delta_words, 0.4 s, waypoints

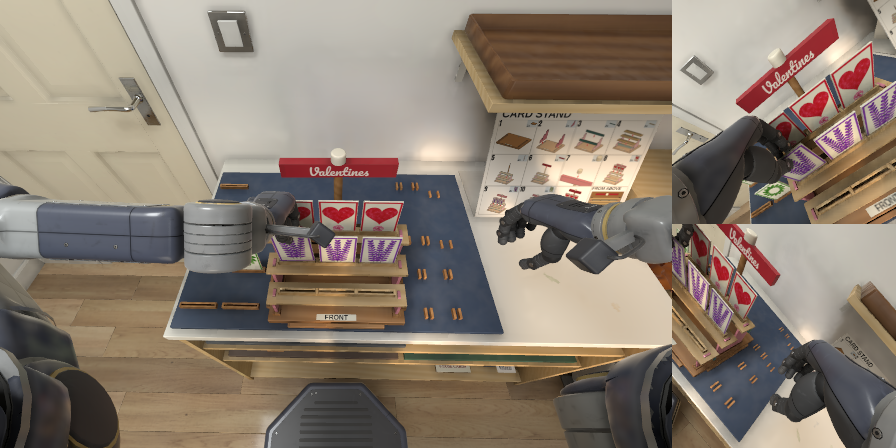R 291 401 235, 0 100 -1, -29 1 96, 32, tips 15 23 124, 21 70 126, 4 70 125, -12 71 122, -27 73 109. L -87 445 291, 5 100 8, -9 8 -99, 0, tips 15 -41 124, 24 -54 125, 5 -53 125, -10 -43 56, -22 -42 51. Base. Head 0 54. Camera 681, 0 81 58, 100 0 0

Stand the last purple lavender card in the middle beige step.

R right 0 tipaway 0 open 1t500501500m500500500l500500500 L right 1 down 2 tipaway 0t500481493i498509496m501512493r501501501l501501501 B500500500
